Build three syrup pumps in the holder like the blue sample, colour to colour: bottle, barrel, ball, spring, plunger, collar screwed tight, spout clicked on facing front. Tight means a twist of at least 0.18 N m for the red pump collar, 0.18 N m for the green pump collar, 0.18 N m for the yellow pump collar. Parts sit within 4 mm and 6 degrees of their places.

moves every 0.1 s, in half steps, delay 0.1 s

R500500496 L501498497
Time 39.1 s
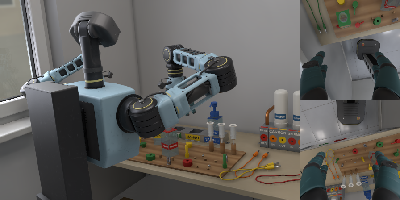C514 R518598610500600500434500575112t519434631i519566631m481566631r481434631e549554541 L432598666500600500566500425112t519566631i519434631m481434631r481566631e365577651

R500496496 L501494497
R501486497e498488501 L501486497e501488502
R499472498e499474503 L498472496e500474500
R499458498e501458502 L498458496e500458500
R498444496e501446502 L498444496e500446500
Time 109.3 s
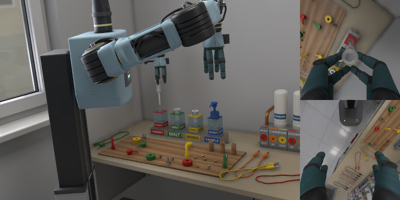C514 R548555562500600500502500600112t519434631i519566631m481566631r481434631e523511490 L507596748500600499510501599021t519519630i519481631m481493627r481508627e454551693

hold
hold
L499524498
L499550498
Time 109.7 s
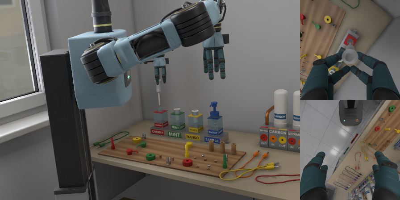C514 R548555562500600500502500600112t519434631i519566631m481566631r481434631e523511490 L507596748500600500510500600021t519519630i519481631m481493627r481508627e454551693

L499580498e504506500
L497594499501500502500
L497588499
L497574499
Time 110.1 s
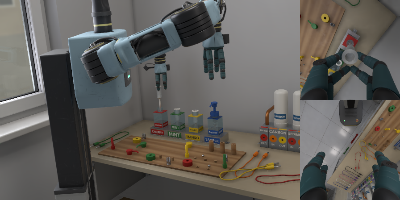C514 R548555562500600500502500600112t519434631i519566631m481566631r481434631e523511490 L507606748500600499510501599021t519519630i519481631m481493627r481508627e454552693

L497546499500500500500
hold
hold
hold
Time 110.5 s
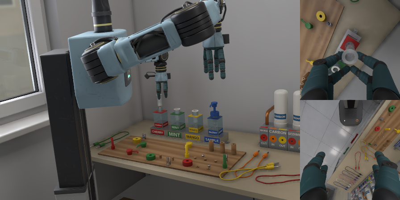C514 R548555562500600500502500600112t519434631i519566631m481566631r481434631e523511490 L507616749499600499510501599021t519519630i519481631m481493627r481508627e456553692

hold
L498504496
L498510496498500501500
L498518496
L497524497
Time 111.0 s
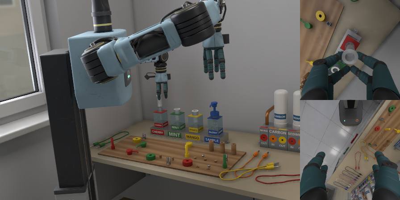C514 R548555562500600500502500600112t519434631i519566631m481566631r481434631e523511490 L507617749499600499510501599021t519519630i519481631m481493627r481508627e456554692

L497522497
L497518497t500492498i500515495
L497514497
L498514496
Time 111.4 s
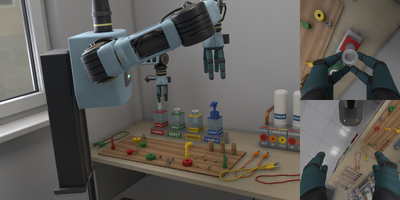C514 R548555562500600500502500600112t519434631i519566631m481566631r481434631e523511490 L507621749498600498510502599021t519519630i519481631m481493627r481508627e457554692

L498522496
L497532497
L497536497
L497532497
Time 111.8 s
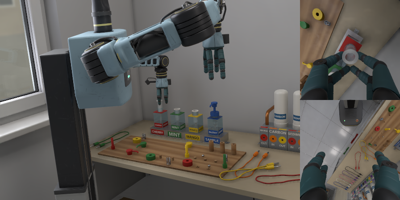C514 R548555562500600500502500600112t519434631i519566631m481566631r481434631e523511490 L507625748498600498510502599021t519519631i519482631m481493627r481508627e458555692

hold
L497508497
hold
hold
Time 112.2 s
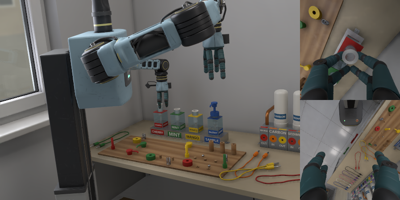C514 R548555562500600500502500600112t519434631i519566631m481566631r481434631e523511490 L507629749498600498510502599021t519519631i519482631m481493627r481508627e459556692

hold
L498500496t500496499i500507498r500499500
Lt500501500i500501500m500501500r500501500
L498502496t500502500i500498500m500498500r500502500
Lt500504500i500495500m500495500r500504500
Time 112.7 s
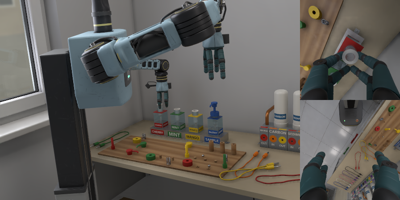C514 R548555562500600500502500600112t519434631i519566631m481566631r481434631e523511490 L507629748498600498510502599022t519520631i519482631m481493627r481508627e460556692

L497496499t500510500i500489500m500484502r500514502
L497490499t500512500i500487500m500482503r500517503
Lt500508500m500484503r500516503
Lt500501500i500496500m500489502
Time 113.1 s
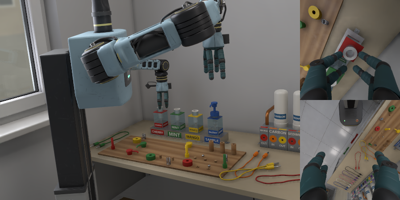C514 R548555562500600500502500600112t519434631i519566631m481566631r481434631e523511490 L507629749498600498510502599039t519529631i519473631m481482629r481518629e460556692

L496494495i500501500r500506501
Li500502500m500496501
hold
hold
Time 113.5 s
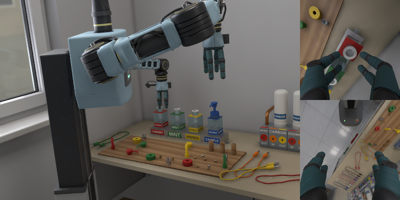C514 R548555562500600500502500600112t519434631i519566631m481566631r481434631e523511490 L507628748498600499510502599044t519530631i519470631m481472631r481528631e459556692

Lr500501500
Lt500504501i500496501m500495501r500506501
Lt500515503i500484503m500484503r500517503
Lt500528502i500472502m500472502r500529502
Lt500530499i500468499m500468499r500532499
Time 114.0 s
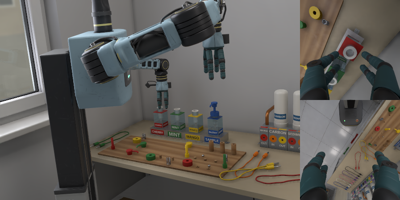C514 R548555562500600500502500600112t519434631i519566631m481566631r481434631e523511490 L507628748499600499510502599060t519539633i519463633m481463633r481537633e459556692

Lt500522497i500476497m500475497
hold
hold
hold
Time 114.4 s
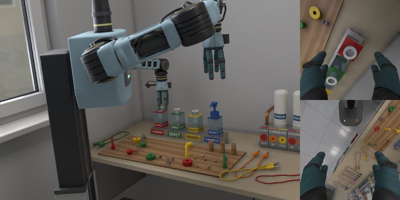C514 R548555562500600500502500600112t519434631i519566631m481566631r481434631e523511490 L507628748499600499510502599112t519565631i519436631m481435631r481564632e459556692

L501480491499496498500t500496500i500504500m500505500r500496500
L504464483499490498500t500488500i500512500m500512500r500488500
L511452465500486500500t500488500i500512500m500512500
L518452445502482499500t500489500i500511500m500511500r500489500
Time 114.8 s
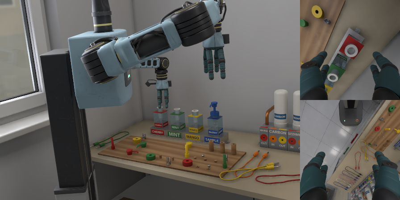C514 R548555562500600500502500600112t519434631i519566631m481566631r481434631e523511490 L508625747499600498507502600100t519558631i519441632m481441631r481558632e458556692

L527464428502478499500t500489500i500511500m500511500r500490500
L531476418500478500500t500489495i500511497m500511497r500489498e470510491
L533490413500476500500t500489491i500511493m500511493r500490494e480510493
L534502410498478501500t500484483i500513486m500513486r500489487
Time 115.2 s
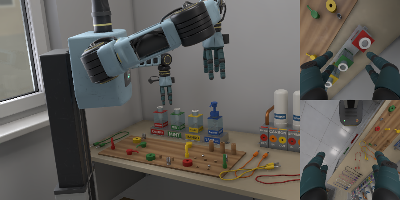C514 R548555562500600500502500600112t519434631i519566631m481566631r481434631e523511490 L512620736499600499496501600073t519544629i519454630m481454630r481546631e452557690

L536508409497478499500t500485484i500516483m500516483r500484482
L535514407497478499500t500488488i500513486m500514486r500486485
L535516407499476498500t500491492i500510489m500510489r500489488
L536518409500476500500t500492496i500508493m500509493r500491493
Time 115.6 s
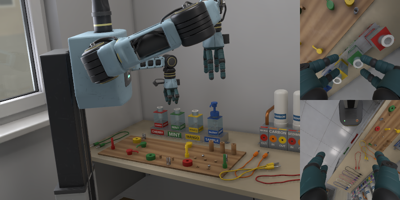C514 R548555562500600500502500600112t519434631i519566631m481566631r481434631e524511490 L518621722499600499483501599040t519527612i519471614m481471614r481530614e450559689

L534522410500476500500t500498498i500508496m500508496r500492496
L535524412497478499500t500497499i500503498m500503498r500497498
L535526412499478498500t500498500i500504499m500503499r500497499
L535526412499478498500t500498500i500502499m500502499r500498499e520506502
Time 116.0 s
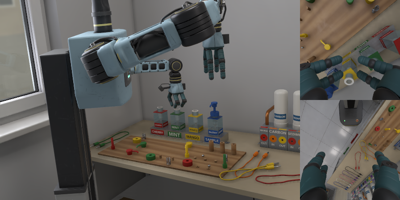C514 R548555562500600500502500600112t519434631i519566631m481566631r481434631e523511490 L524625708499600500470500595028t519522609i519478609m481478609r481522609e450562688

L535526412499478498500t500496498i500506497m500506497r500493497e525506503
L533526413499478498500t500498499i500503499m500503499r500497499
L534528415499478498500t500500501i500500501m500500501r500500501
L534528415499476498500
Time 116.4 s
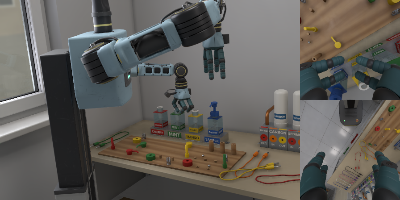C514 R548555562500600500502500600112t519434631i519566631m481566631r481434631e523511490 L530629695500600500459500591020t519518608i519482607m481482607r481518608e454563688

L534530415498476501500t500501501
L534530415500478500500
L534532415499478498500
L534532415499478498500
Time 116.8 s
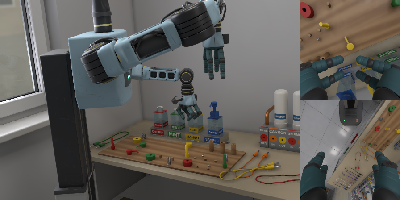C514 R548555562500600500502500600112t519434631i519566631m481566631r481434631e523511490 L536635681499600500447499585023t519520609i519480609m481480609r481520609e460566688

L534532415499478498500
L534532415499478498500
L535534416499478498500
L535534416500478500500
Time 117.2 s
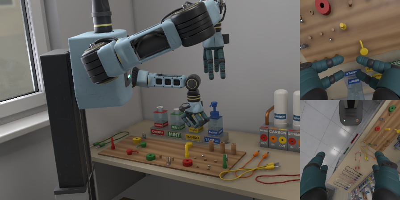C514 R548555562500600500502500600112t519434631i519566631m481566631r481434631e523511490 L541640668500600500437500578023t519520609i519480609m481480609r481520609e466573683

L532532422500478500500
L529528429500482500500
L521522441499484498500
L516516454499488498500
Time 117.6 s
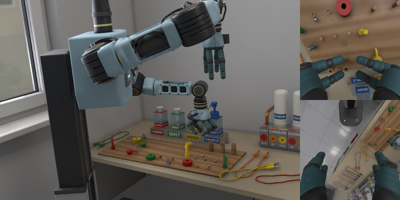C514 R548555562500600500502500600112t519434631i519566631m481566631r481434631e523511490 L547646656499600500428499570023t519520609i519480609m481480609r481520609e473581676

L507510471
hold
L500500494
hold
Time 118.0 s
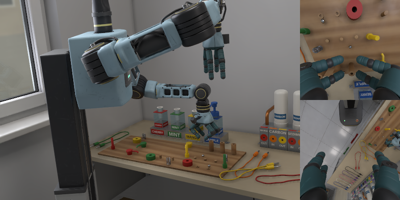C514 R548555562500600500502500600112t519434631i519566631m481566631r481434631e523511490 L548648651500600500425500567023t519520609i519480609m481480609r481520609e475584672

hold
L498522501
L498548501
L498576501
L498592501502500499500
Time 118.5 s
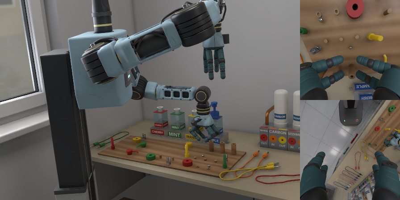C514 R548555562500600500502500600112t519434631i519566631m481566631r481434631e523511490 L549652652500600500425500567023t519520609i519480609m481480609r481520609e475585671

L498588501
L497574499
L497552499
L497536497
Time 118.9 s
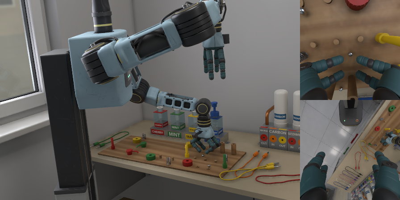C514 R548555562500600500502500600112t519434631i519566631m481566631r481434631e523511490 L549666652500600500425500566023t519520609i519480609m481480609r481520609e477588667

L497520499
L497510499
hold
Lt500495500i500505500m500505500r500495500
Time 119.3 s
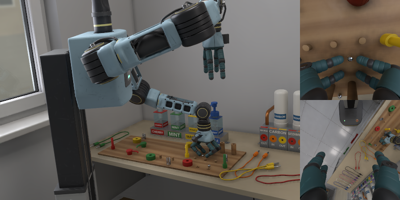C514 R547555562500600500502500600112t519434631i519566631m481566631r481434631e523511490 L549669652500600500425500567023t519520609i519480609m481480609r481520609e477589665

hold
Lt500495500
Lt500495500i500505500m500505500r500495500
Lt500496500i500504500m500504500r500495500
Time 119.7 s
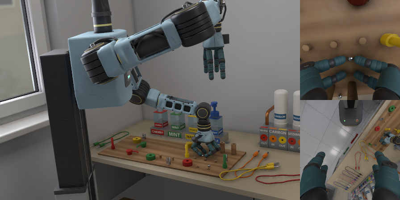C514 R548555562500600500502500600112t519434631i519566631m481566631r481434631e524511490 L549669652500600500425500567013t519514609i519485608m481485609r481516609e477589665

Lt500496501i500504501m500504501
Lt500501500i500501500m500501500r500500499
Lt500500499i500501499m500500499r500500499
Lt500498499i500503499m500502499r500498499
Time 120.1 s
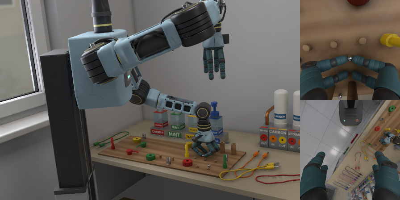C514 R548555562500600500502500600112t519434631i519566631m481566631r481434631e524511490 L549669652500600500425500567008t519512609i519487609m481489609r481512608e477589665

hold
Lr500498500
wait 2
L500466500
L501430502
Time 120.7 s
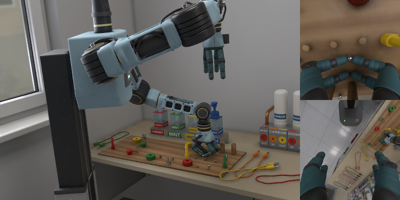C514 R548555562500600500502500600112t519434631i519566631m481566631r481434631e523511490 L549669652500600500425500567007t519511608i519488608m481490608r481510608e477589665

L510390509
L518370518
L533364532
L545366542
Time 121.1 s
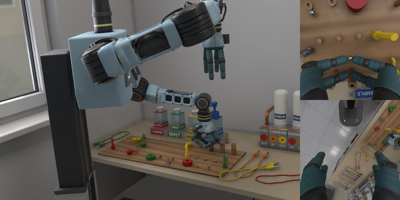C514 R548555562500600500502500600112t519434631i519566631m481566631r481434631e523511490 L550656653501600501425500566008t519511609i519487609m481490608r481510608e476586670

L557372554
L565378562
L567384572
L569390577
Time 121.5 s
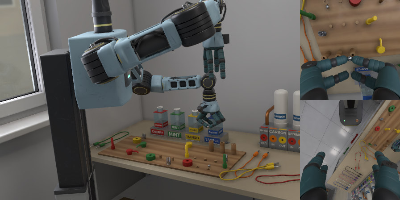C514 R548555562500600500502500600112t519434631i519566631m481566631r481434631e523511490 L559635661500600500425500567008t519511609i519487609m481490608r481510608e483580674

L568396585
L567402587
L563406595
L557408600
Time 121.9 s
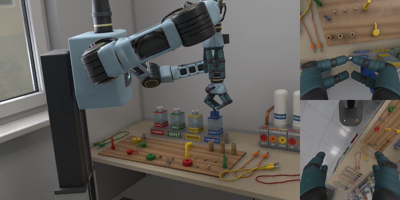C514 R548555562500600500502500600112t519434631i519566631m481566631r481434631e523511490 L570619675500600500425500567008t519511609i519487609m481490608r481510608e494572675

L545412609
L533416616
L512422623
L489430626
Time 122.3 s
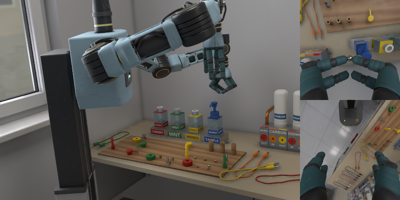C514 R548555562500600500502500600112t519434631i519566631m481566631r481434631e523511490 L579605692500600499425500566008t519511609i519487609m481490608r481510608e505561675

L458446623
L431460620
L406480608
L388496596
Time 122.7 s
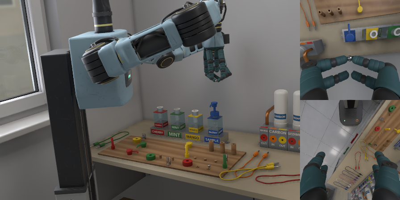C514 R548555562500600500502500600112t519434631i519566631m481566631r481434631e523511490 L575595712500600499425500567008t519511609i519487609m481490608r481510608e507551678

L375514580
L368526568
L367542555
L369554546i500503498
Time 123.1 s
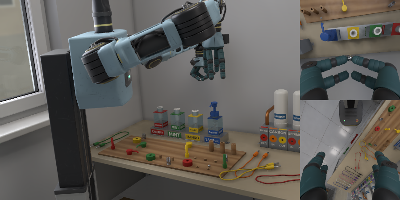C514 R548555562500600500502500600112t519434631i519566631m481566631r481434631e523511490 L557597727501600500425500566008t519511609i519487609m481490608r481510608e491553687

L378570535e391504524
L388586527
L405606522
L423616517
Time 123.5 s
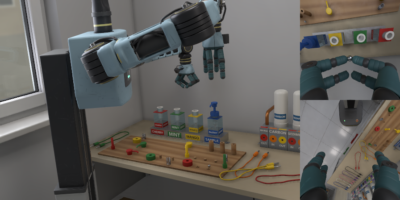C514 R547555562500600500502500600112t519434631i519566631m481566631r481434631e523511490 L538607734501600500426500567007t519511609i519488609m481490608r481510608e472554692

L447610509
L468592502
L484560498
hold
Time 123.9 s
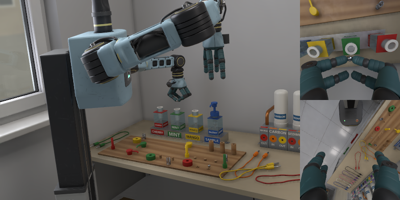C514 R548555562500600500502500600112t519434631i519566631m481566631r481434631e523511490 L528625736500600500425500567007t519511609i519488609m481490608r481510608e467560690

hold
hold
hold
L497508497
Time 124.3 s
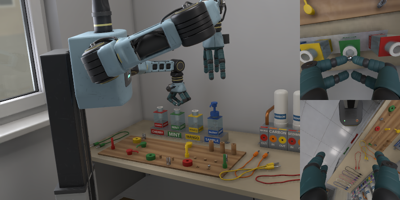C514 R548555562500600500502500600112t519434631i519566631m481566631r481434631e523511490 L528629736500600500425500567007t519511609i519488609m481490608r481510608e467562690

L496520495
L496522495
L496518495t500499500
Lt500499500i500501499
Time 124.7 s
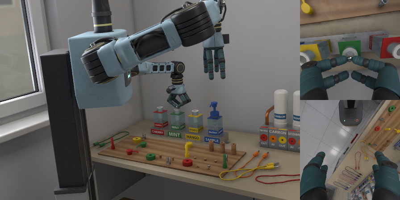C514 R548555562500600500502500600112t519434631i519566631m481566631r481434631e523511490 L527632736500600501425500567007t519511609i519488609m481490608r481510608e468563689

Lt500501500i500499500m500499500r500501500
Lt500503499i500496500m500496500r500504500
Lt500505499i500495500m500495500r500505500
Lt500504500
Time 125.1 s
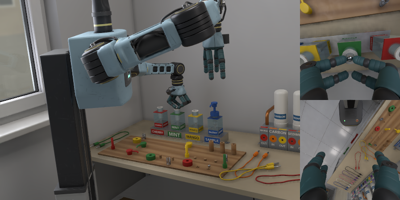C514 R548555562500600500502500600112t519434631i519566631m481566631r481434631e523511490 L527633736500600501425500567011t519513609i519485609m481489608r481512608e468563689

Li500498500m500496501r500503501
Lm500497501r500502501
L499496498t500501500r500502501
L499482498
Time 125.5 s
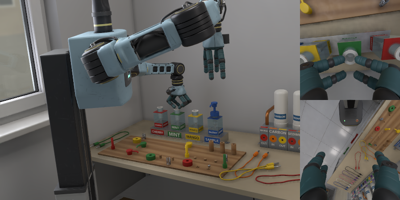C514 R548555562500600500502500600112t519434631i519566631m481566631r481434631e523511490 L527633736500600501425500567017t519516609i519483609m481484608r481515608e468563689

L497470499
L497470497
hold
hold
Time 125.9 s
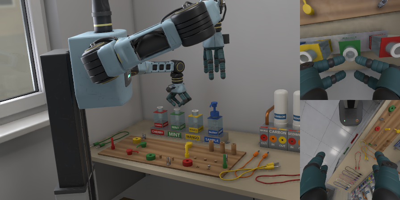C514 R548555562500600500502500600112t519434631i519566631m481566631r481434631e523511490 L527630736500600501425500567018t519517609i519483609m481484609r481516609e467562689

hold
hold
L501480476500492500500t500503500i500497500m500496500r500504500
L505466450500482500500
L510470414500472500500
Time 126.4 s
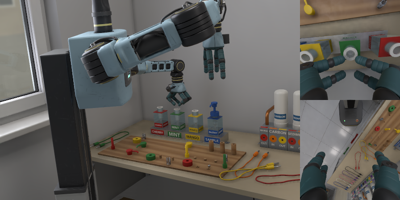C514 R548555562500600500502500600112t519434631i519566631m481566631r481434631e523511490 L528629735500600501425500566019t519518609i519482609m481483609r481517609e466562690

L514486384500464500500
L517502363498458501500
L518512356497456499500
L520518355497454499500
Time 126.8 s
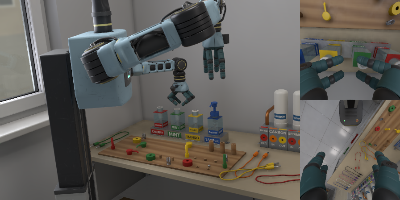C514 R548555562500600500502500600112t519434631i519566631m481566631r481434631e523511490 L530626720500600501414499552024t519520609i519480609m481480609r481520609e460565688

L520524355497454499500
L520526355497454499500
L519528353497456499500
L521530353497456499500
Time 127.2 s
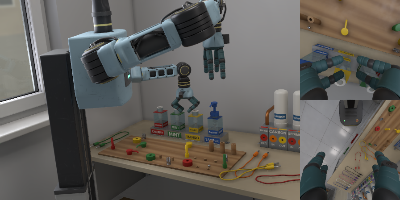C514 R548555562500600500502500600112t519434631i519566631m481566631r481434631e523511490 L533629697500600501404500529024t519520609i519480609m481480609r481520609e458572684

L521530353500456500500
L522530354500454500500
L523530356499454498500
L523532356497454499500
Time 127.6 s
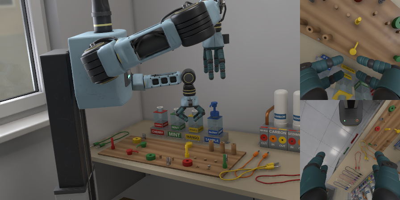C514 R548555562500600500502500600112t519434631i519566631m481566631r481434631e524511490 L537634674499600501400499504024t519520609i519480609m481480609r481520609e461580677

L521532357497456499500
L520534355499456498500
L521534357499456498500
L520534360499456498500
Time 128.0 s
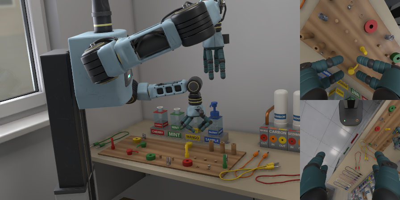C514 R548555562500600500502500600112t519434631i519566631m481566631r481434631e523511490 L541640652499600501402500479024t519520609i519480609m481480609r481520609e466589667

L519532364499458498500
L516526383499464498500
L512520408499472498500
L507512443499482498500
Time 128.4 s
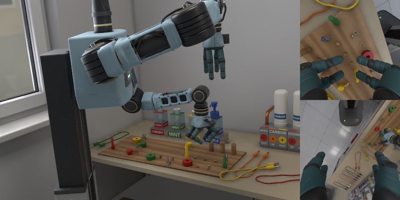C514 R548555562500600500502500600112t519434631i519566631m481566631r481434631e524511490 L544646630500600501410500457024t519520609i519480609m481480609r481520609e471596653

L501506471
hold
hold
hold
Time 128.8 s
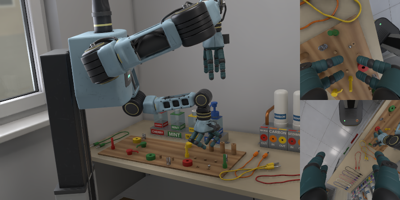C514 R548555562500600500502500600112t519434631i519566631m481566631r481434631e524511490 L545647623500600500414500450024t519520609i519480609m481480609r481520609e473598649

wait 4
L498500501
hold
hold
L498522501
L499548503
